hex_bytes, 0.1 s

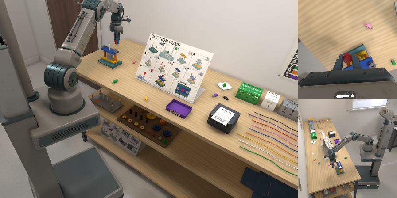R -186 615 1427, -1 100 -2, 51 -1 -86, 26. Base. Camera 751, 4 62 79, 100 -7 0

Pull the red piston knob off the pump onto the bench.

86D79990E813809A28FEF800800800
